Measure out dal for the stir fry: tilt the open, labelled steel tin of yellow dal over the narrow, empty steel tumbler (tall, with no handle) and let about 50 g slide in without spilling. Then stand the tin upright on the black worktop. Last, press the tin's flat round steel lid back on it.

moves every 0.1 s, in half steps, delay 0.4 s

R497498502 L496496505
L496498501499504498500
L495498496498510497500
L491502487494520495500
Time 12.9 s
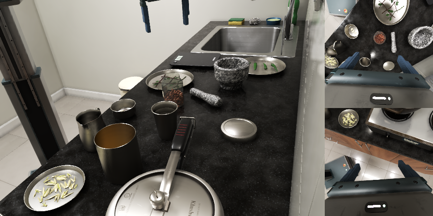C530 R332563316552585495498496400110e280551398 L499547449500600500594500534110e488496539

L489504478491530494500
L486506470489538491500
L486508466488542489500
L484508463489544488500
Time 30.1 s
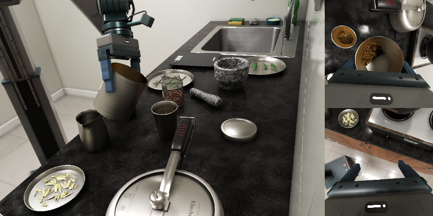C530 R332563315552586495498496400110e280551398 L469569391508588453452462421099e446563495

L486558449505510455500
L485582452506510457500
L485598454507510461500
L487600465505508469500
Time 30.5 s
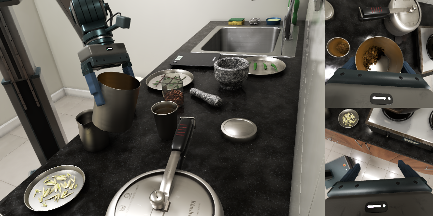C530 R332563315552586495498496400110e280551399 L467572382528585456440479423099e429568483

L489592478502506479500
L494576492
L497562500499502496511
L500542503500500497500
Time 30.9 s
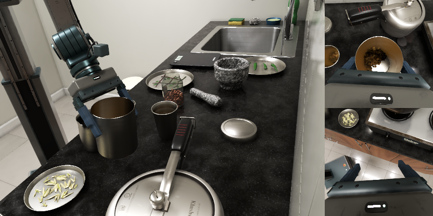C530 R332563315552586495498496400110e280551399 L465587374545578457433497425099e412572479

L500524503
L500506503
hold
hold
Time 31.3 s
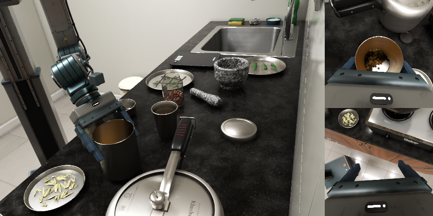C530 R332563316552586495498496400110e280551399 L465599372548576457432501426099e408574480

hold
hold
hold
hold
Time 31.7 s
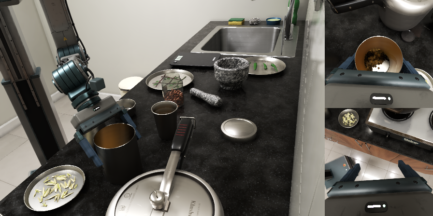C530 R331563315552586495498496400110e280551399 L464600372548576457432501426110e407574480

L501498502
L504498502
hold
hold
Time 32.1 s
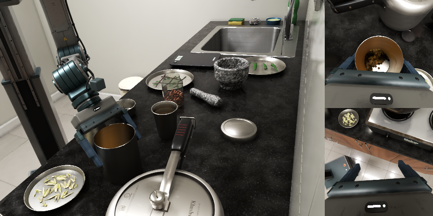C530 R332563315552586496498496400110e280551398 L465600372548576457432501426110e407574480

hold
L498494504
L493478507
L488456514
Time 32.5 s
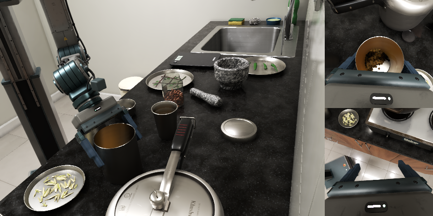C530 R332563315552586496498496400110e280551398 L465600372548576457432501426110e408574480

L478424521
L478398528
L503388535500494500500
L536390538499490498500
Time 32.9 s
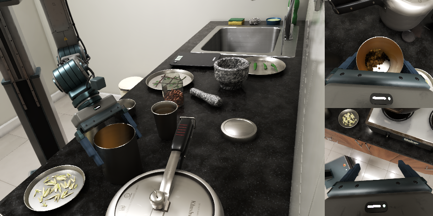C530 R332563315552586496498496400110e280551399 L464597373548576457432501426110e407574481

L572402540499484498500
L595414541499482498500
L612432544500480500500
L621448547499480498500
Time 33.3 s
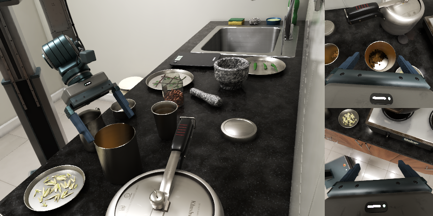C530 R331563316552585496498496400110e280551398 L464580378550576458434501425110e409574480

L625466549499478498500
L627482552499478498500
L627498552499476498500
L625514552499478498500
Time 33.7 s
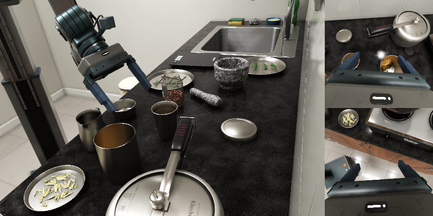C530 R332563315552586496498496400110e280551398 L481568385554575463443501418110e427569482

L619532548499478498500
L614550547499480498500
L606568543499480498500
L596582540499482498500
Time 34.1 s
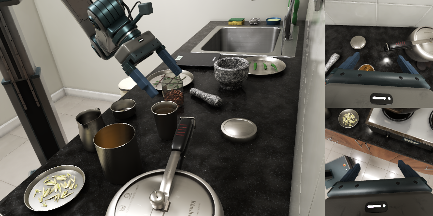C530 R332563316552586495498496400110e280551399 L503567393559575470454501411110e444562489

L583594535499484498500
L573602531499486498500
L564606528499488498500
L560602526499490498500
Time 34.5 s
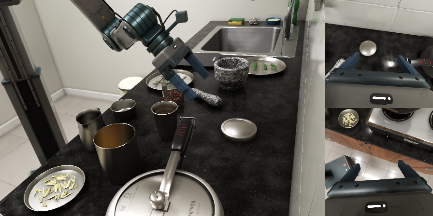C530 R332563316552586495498496400110e280551399 L522578400563574477465500406110e452558494

L547584521500492497500
L533560516499494498500
L516532508
L505512504
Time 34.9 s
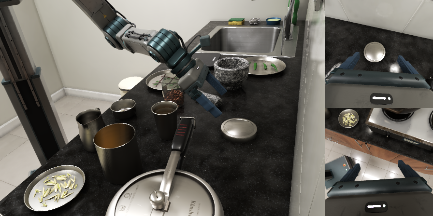C530 R332563316552586495498496400110e280551398 L534596405565574481472500404110e453558494

hold
hold
hold
R498498501
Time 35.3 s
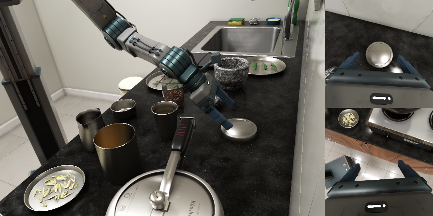C530 R332563316552586495498496400110e280551399 L539604407566573483475500403110e452557492

hold
hold
hold
L496496501
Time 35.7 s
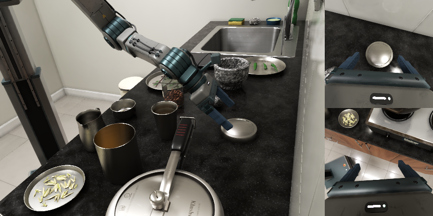C530 R332563316552586495498496400110e280551399 L539604407566573483475500403110e452557492

hold
hold
L498496501
hold
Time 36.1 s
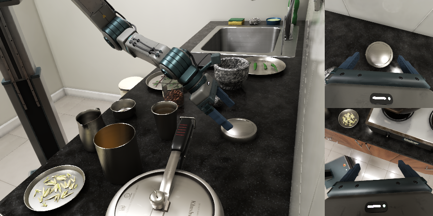C530 R332563316552586495498496400110e280551398 L539604407566573483475500403110e452558492

hold
L503510500
L506524498
L512540496
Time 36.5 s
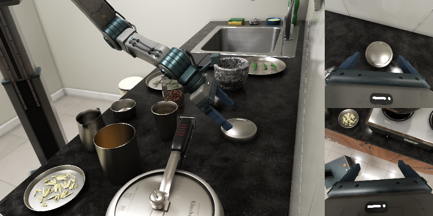C530 R332563316552586495498496400110e280551398 L539604407566573483475500403110e452558492

L517544493
L526538492
L529526492
L529514492
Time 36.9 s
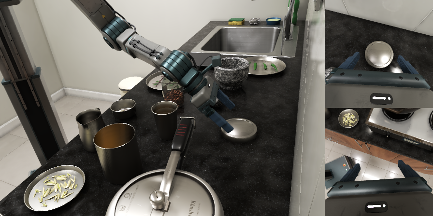C530 R332563316552586495498496400110e280551399 L540608407566573483475500403110e452557490

L525506494
L517500496
hold
hold
